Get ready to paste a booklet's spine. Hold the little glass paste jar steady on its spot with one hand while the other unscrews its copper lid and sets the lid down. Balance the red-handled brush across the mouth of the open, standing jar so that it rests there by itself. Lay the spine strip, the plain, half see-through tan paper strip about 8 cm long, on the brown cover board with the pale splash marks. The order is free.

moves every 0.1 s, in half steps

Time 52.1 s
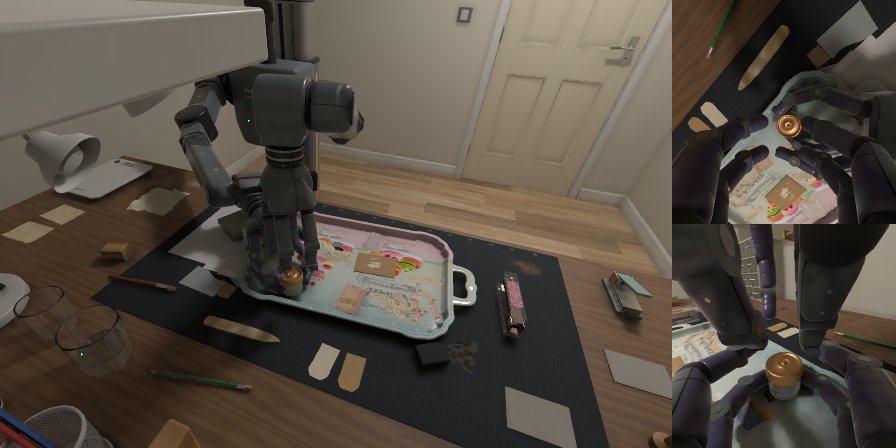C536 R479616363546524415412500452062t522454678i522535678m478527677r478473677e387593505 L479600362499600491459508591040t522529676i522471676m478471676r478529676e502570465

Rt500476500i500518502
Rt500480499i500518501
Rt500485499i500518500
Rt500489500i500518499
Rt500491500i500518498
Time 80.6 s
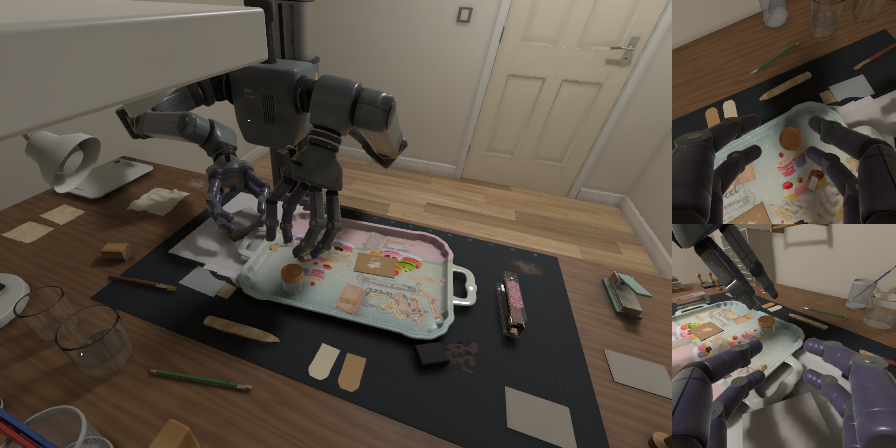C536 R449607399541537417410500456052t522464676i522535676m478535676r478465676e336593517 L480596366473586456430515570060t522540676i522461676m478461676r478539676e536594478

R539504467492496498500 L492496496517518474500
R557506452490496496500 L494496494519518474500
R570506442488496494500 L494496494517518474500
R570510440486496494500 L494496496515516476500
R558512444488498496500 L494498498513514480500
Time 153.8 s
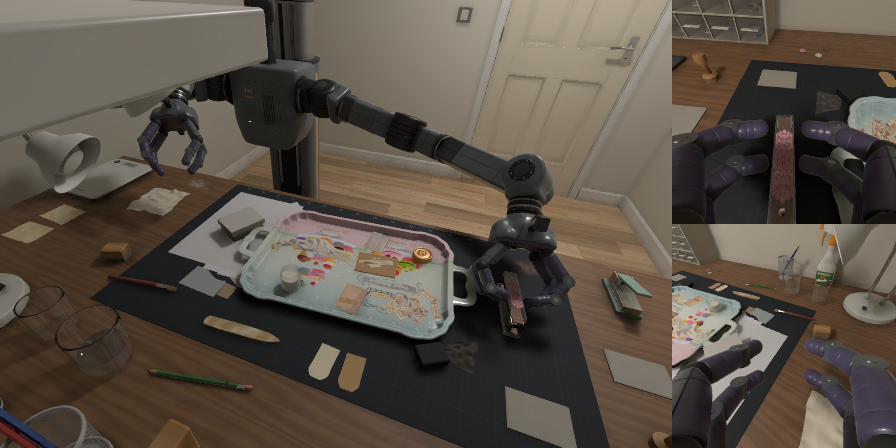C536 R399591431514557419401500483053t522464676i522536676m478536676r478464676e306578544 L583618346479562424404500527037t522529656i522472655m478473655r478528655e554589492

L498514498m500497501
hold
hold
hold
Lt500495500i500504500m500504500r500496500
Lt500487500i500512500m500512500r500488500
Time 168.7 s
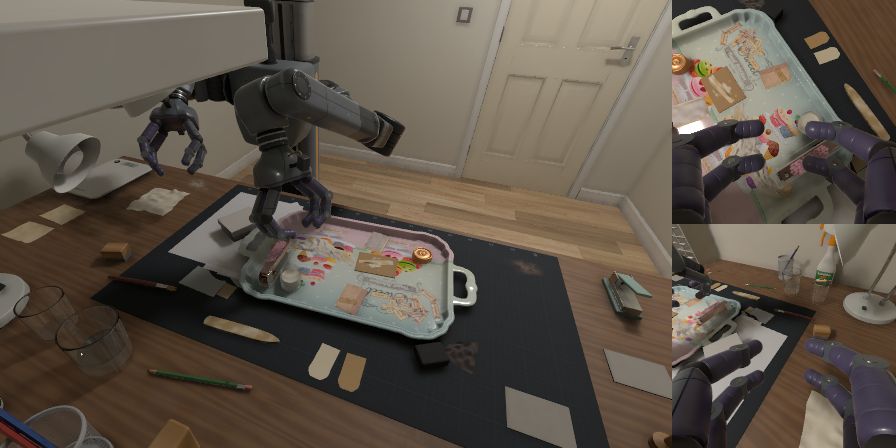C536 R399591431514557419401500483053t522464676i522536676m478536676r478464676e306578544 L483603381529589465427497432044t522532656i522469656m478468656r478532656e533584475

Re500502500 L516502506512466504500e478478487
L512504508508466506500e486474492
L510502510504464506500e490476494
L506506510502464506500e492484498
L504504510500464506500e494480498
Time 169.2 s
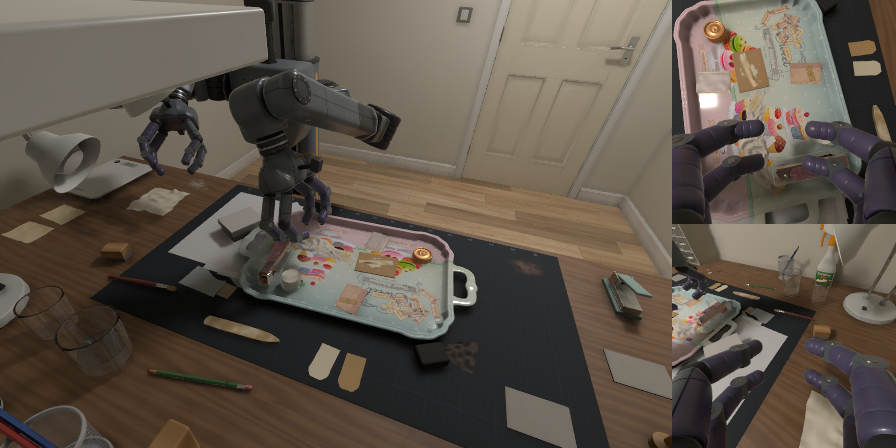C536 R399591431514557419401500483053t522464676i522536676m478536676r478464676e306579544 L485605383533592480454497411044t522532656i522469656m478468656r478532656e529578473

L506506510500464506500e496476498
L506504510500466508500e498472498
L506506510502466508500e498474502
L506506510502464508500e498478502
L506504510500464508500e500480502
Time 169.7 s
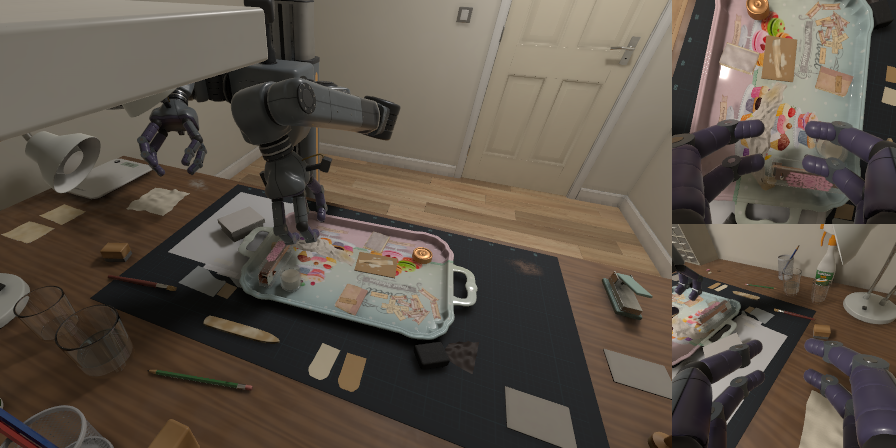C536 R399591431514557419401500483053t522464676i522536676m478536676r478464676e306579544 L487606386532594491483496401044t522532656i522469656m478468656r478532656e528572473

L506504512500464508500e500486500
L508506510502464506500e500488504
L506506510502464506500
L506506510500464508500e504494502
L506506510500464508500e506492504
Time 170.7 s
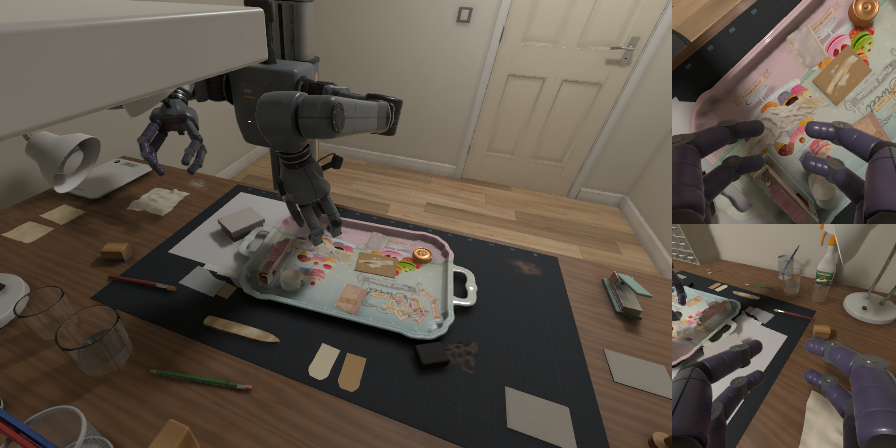C536 R399591431514557419401500483053t522464676i522536676m478536676r478464676e306579544 L490610393520598509549498413044t522532656i522469656m478468656r478532656e531570475

L504502506500484504500
L502502504500488502500
L502502502502490502500
L500500502502492502500
L500500504500492502500
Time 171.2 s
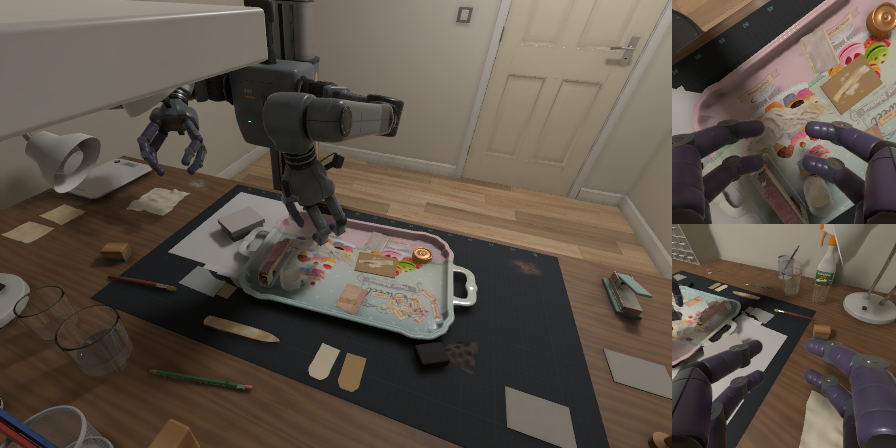C536 R399591431514557419401500483053t522464676i522536676m478536676r478464676e306579544 L490610394516598511560500420044t522532656i522469656m478468656r478532656e532571475

hold
L502500500
hold
hold
L500510502t500496500i500505500m500504500r500496500
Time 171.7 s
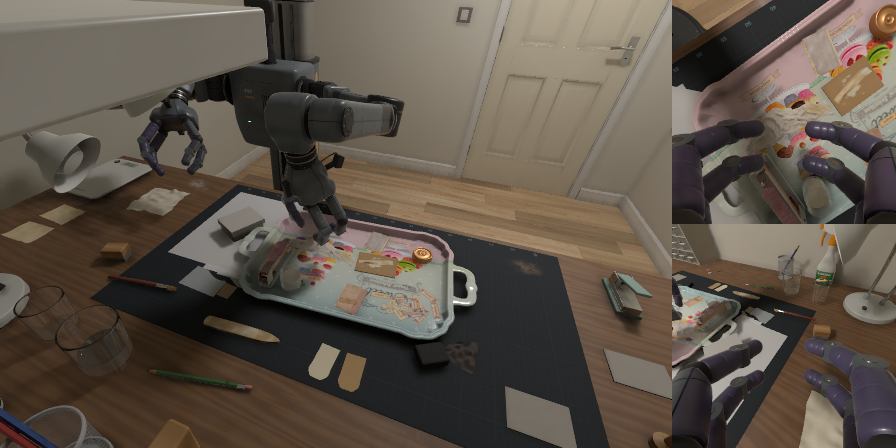C536 R399591431514557419401500483053t522464676i522536676m478536676r478464676e306579544 L490610394515598511561500420043t522532656i522469656m478468656r478532656e532571475

L502520502t500495500m500505500r500495500
L502526500i500505500m500505500r500495500
L502524500t500497500i500505500m500505500r500495500
L500524502i500505500m500505500r500495500
L500524502t500498500i500505500m500505500r500495500
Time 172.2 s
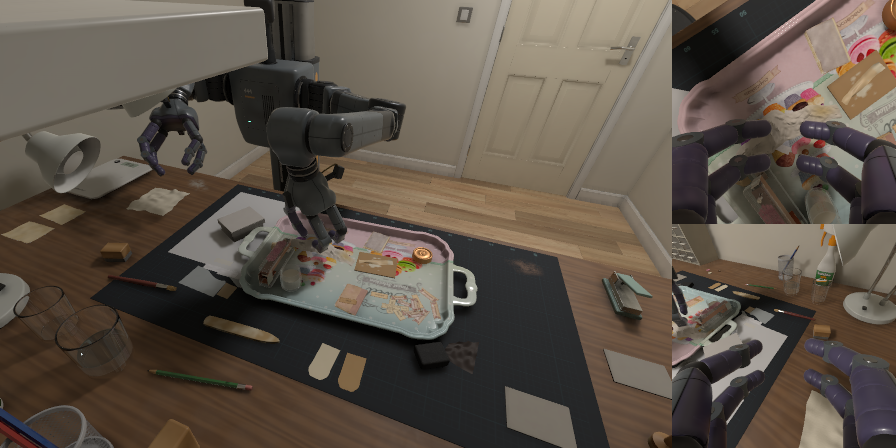C536 R399591431514557419401500483053t522464676i522536676m478536676r478464676e306579544 L491617394515598511561500421029t522526656i522477656m478476656r478524656e534573476

L500520502t500497500i500505500m500505500r500495500
L502516500t500496500i500505500m500505500r500495500
L502514500t500496500i500505500m500505500r500495500
L500512502t500496500i500505500m500505500r500495500
L500512502t500496500i500505500m500505500r500495500
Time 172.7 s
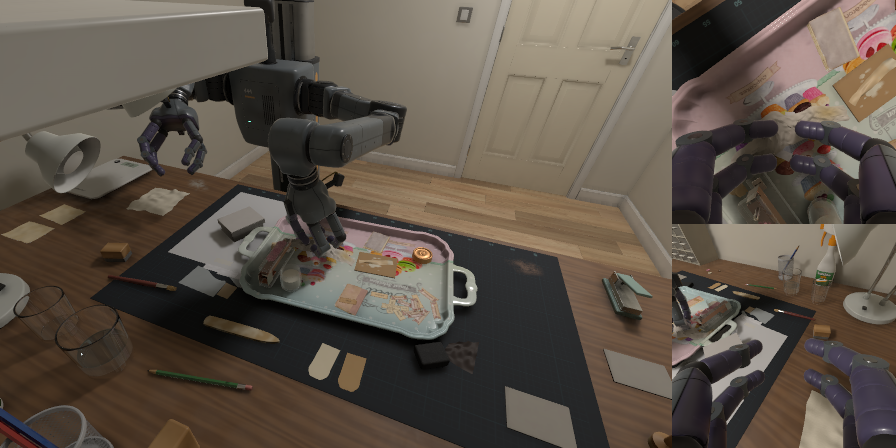C536 R399591431514557419401500483053t522464676i522536676m478536676r478464676e306579544 L491622394515598511561500420016t522520656i522485656m478484656r478516656e535575476

L500512500t500496500i500505500m500505500r500495500
L500512500t500496500i500505500m500505500r500495500
L500512500t500495500i500505500m500505500r500495500
L500512500t500495500i500505500m500505500r500495500
L500510500t500495500i500504500m500505500r500495500
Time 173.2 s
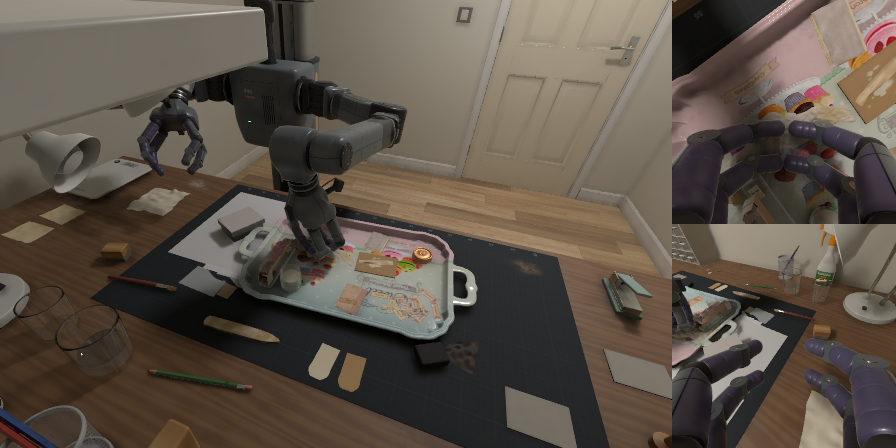C536 R399591431514557419401500483053t522464676i522536676m478536676r478464676e306579544 L491625394515598511561500420001t522513656i522492656m478491656r478509656e535576477

L500506500t500495500i500505500m500505500r500495500
Lt500495500i500505500m500505500r500495500
Lt500495499i500505499m500506499r500494499
Lt500494499
hold
Lt500494498
Lt500498498i500504498m500503498r500497498
Lt500496496i500507495m500507496r500493496
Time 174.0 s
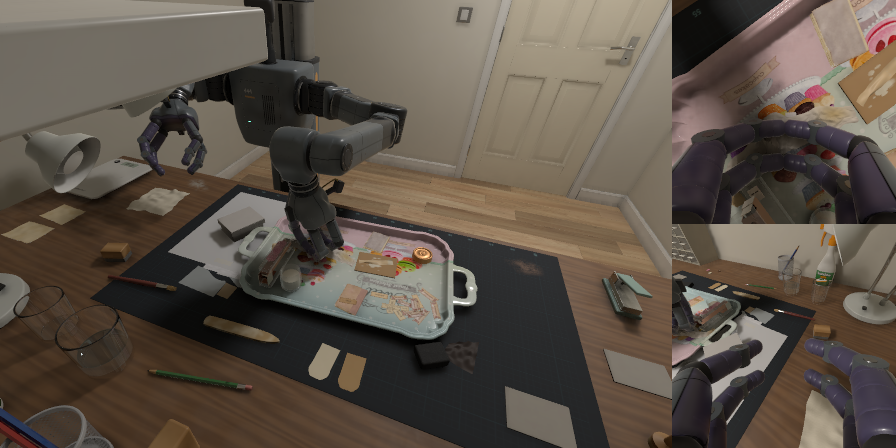C536 R399591431514557419401500483053t522464676i522536676m478536676r478464676e306579544 L491625394515598511561500420000t522508657i522493658m478493657r478507658e535577477

L500504500t500494495i500510493m500509494r500491494
L500504500t500493495i500511493m500511494r500489494
L500506500
L500506500502500500500
L502506500502506500500m500510494
L502506498500514500500
L504506494500524498500i500511494
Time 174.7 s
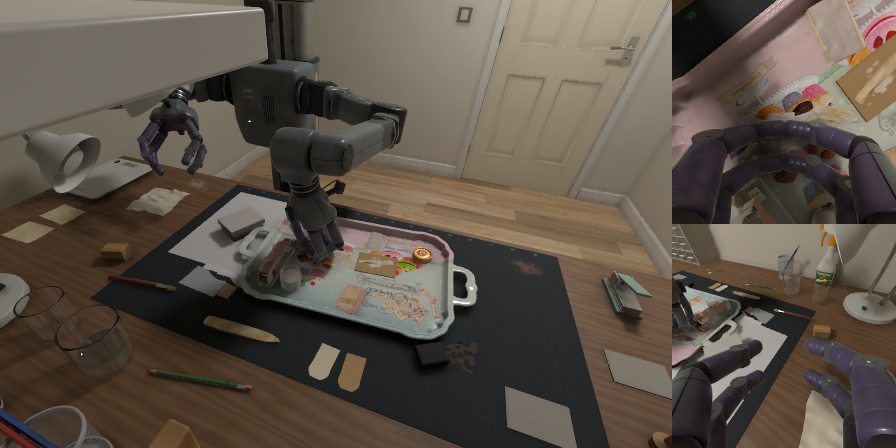C536 R399591431514557419401500483053t522464676i522536676m478536676r478464676e306579544 L491626394515598510557500418000t522508657i522494657m478493657r478507657e535577477

L504506492502532498500
L504506490502538498500
L504506490500538500500
L502506490500538500500
L502506488500540498500
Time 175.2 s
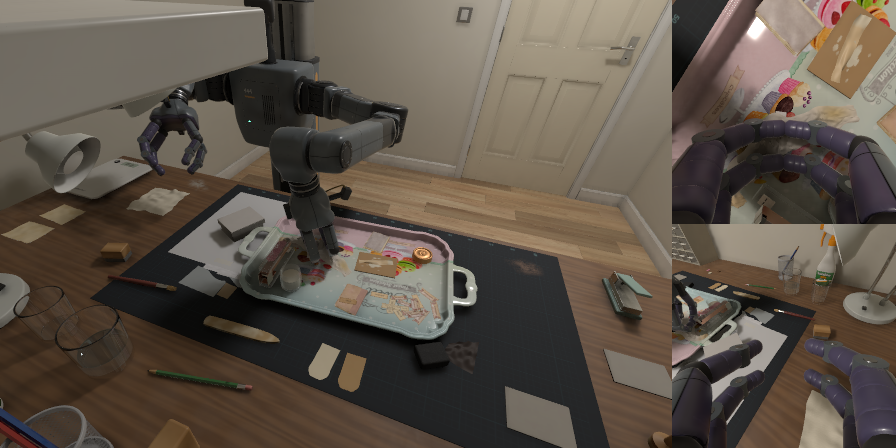C536 R399591431514557419401500483053t522464676i522536676m478536676r478464676e306579544 L492626392517598506530500405000t522508657i522494657m478493657r478507657e536576477

L502506488500540498500
L502506488500538498500
L502506488500538498500
L500506488500538500500
L500506488500538500500
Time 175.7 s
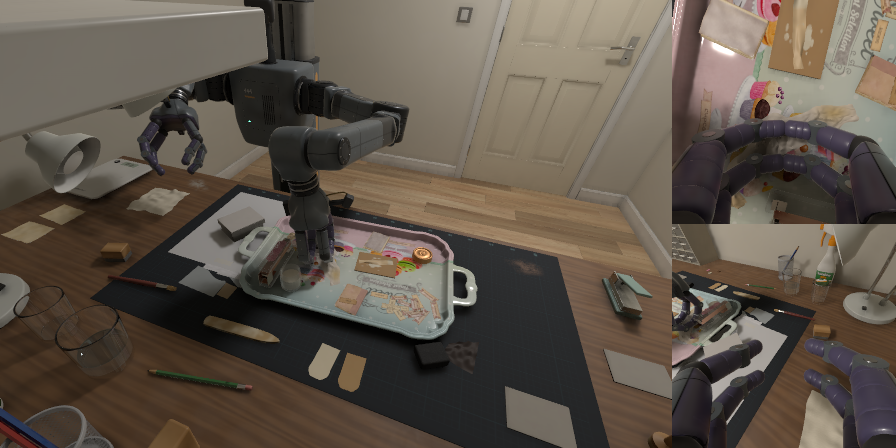C536 R399591431514557419401500483053t522464676i522536676m478536676r478464676e306579544 L492626388518598498491500400000t522508657i522494657m478493656r478507657e537576478

L500506490500538498500
L500506490500538498500
L498506488500540498500
L498506490500536500500
L498508490498532500500
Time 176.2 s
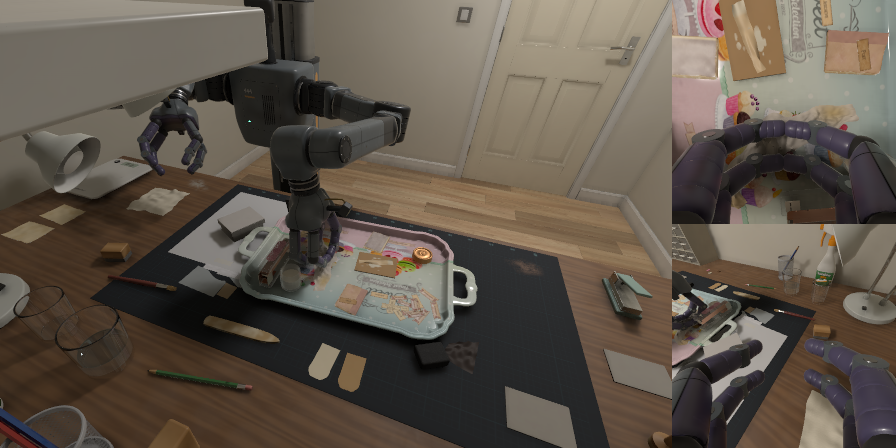C536 R399591431514557419401500483053t522464676i522536676m478536676r478464676e306579544 L492626386517598493459500409000t522508657i522494657m478493656r478507657e538576479

L498506494498522498500
L500506496500510498500
hold
hold
hold
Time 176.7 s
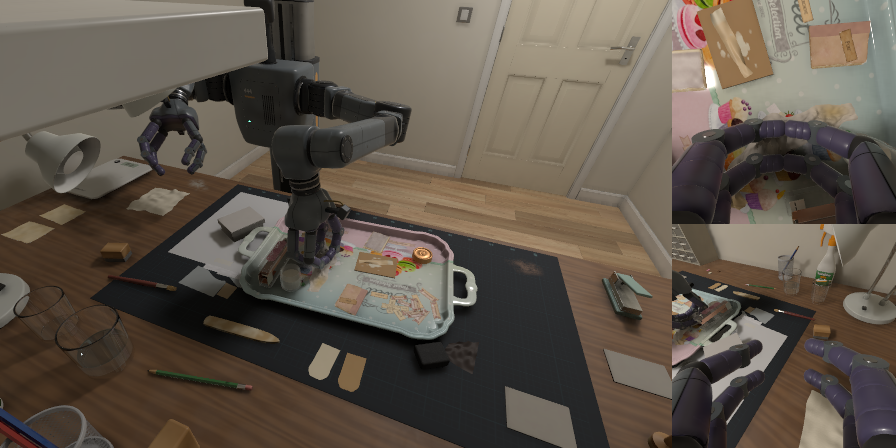C536 R399591431514557419401500483053t522464676i522536676m478536676r478464676e306579544 L492626385516598490448500415000t522508657i522494657m478493656r478507657e539576479

hold
hold
hold
hold
hold
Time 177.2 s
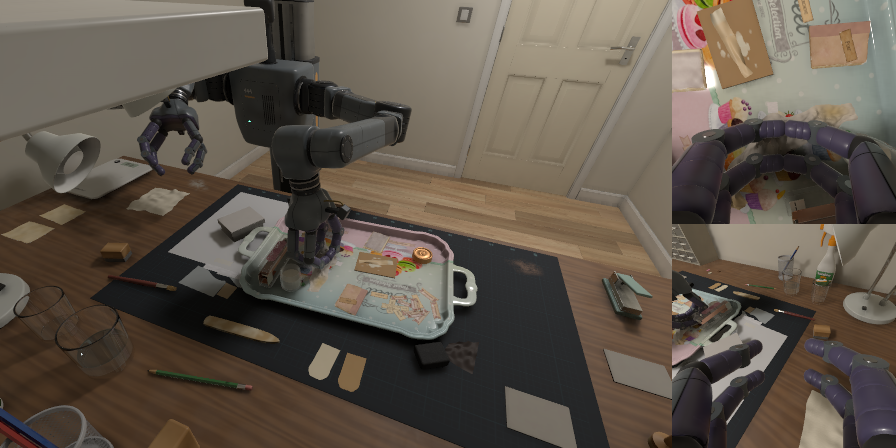C536 R399591431514557419401500483053t522464676i522536676m478536676r478464676e306579544 L492626385516598490448500415000t522508657i522494657m478493656r478507657e539576479

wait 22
L500506500
L500506500500494498500
L502504502500484498500
L502504506500472500500
L502506508500466500500
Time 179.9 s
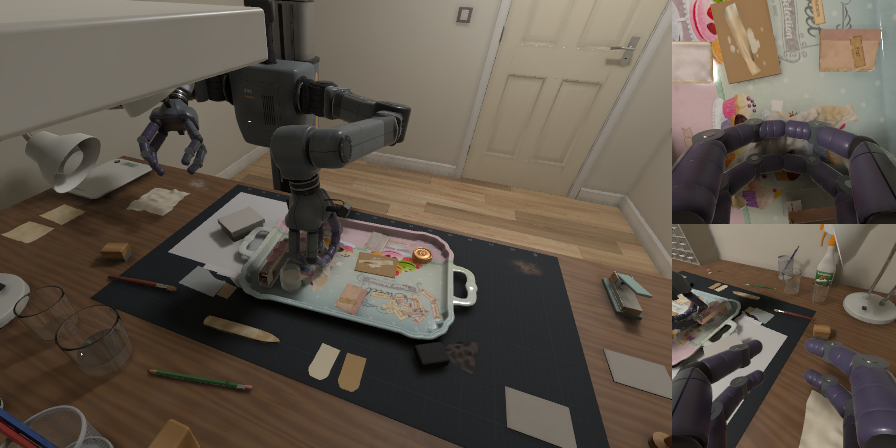C536 R399591431514557419401500483053t522464676i522536676m478536676r478464676e306579544 L492626385517598492458500409000t522508657i522494657m478493656r478507657e538576479

L504504510500462498500
L502504510500462498500
L500506510500462498500
L502506510502462500500
L502506512502462500500
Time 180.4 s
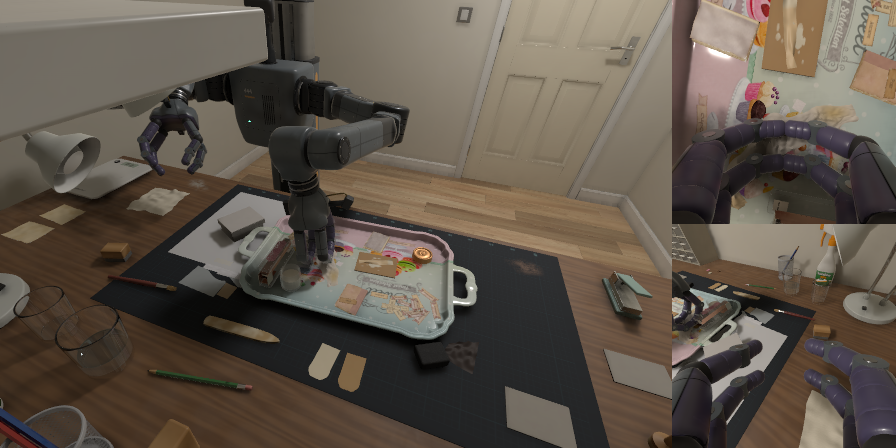C536 R399591431514557419401500483053t522464676i522536676m478536676r478464676e306579544 L492626388519598497489500401000t522508657i522494657m478493656r478507657e537577478

L500506512500462498500
L500506510500462498500
L498506512502460498500
L498506512502460498500
L498506510502462498500
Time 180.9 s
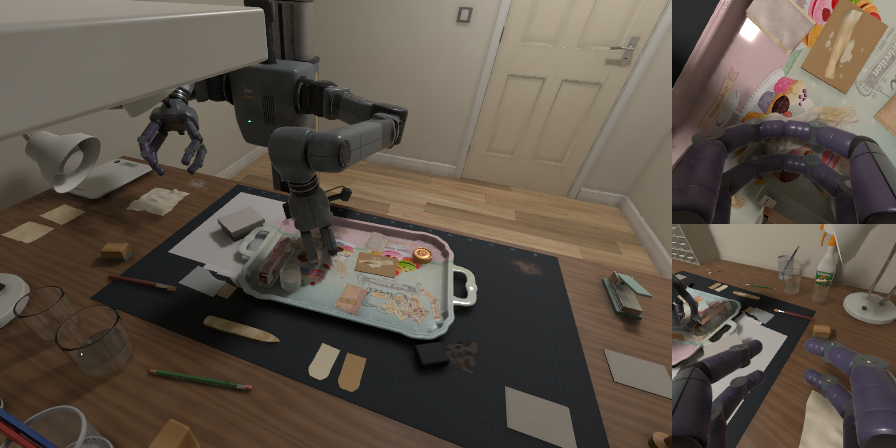C536 R399591431514557419401500483053t522464676i522536676m478536676r478464676e306579544 L492626392518598505529500404000t522508657i522494657m478493656r478507657e536577477

L498508510502462500500
L496508510502462500500
L496506510502466498500
L498506508502472498500
L498506506502480498500
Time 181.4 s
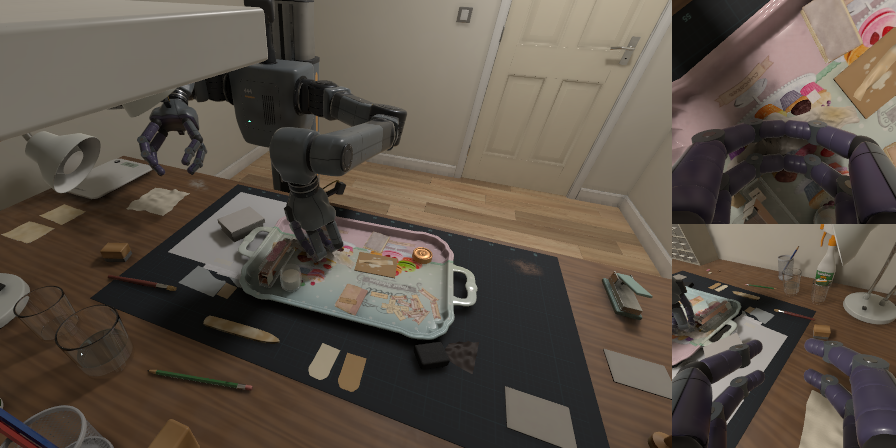C536 R399591431514557419401500483053t522464676i522536676m478536676r478464676e306579544 L491626394515598511558500418000t522508657i522494657m478493656r478507657e535578476

hold
hold
hold
hold
L500500500500500500500
L502496500
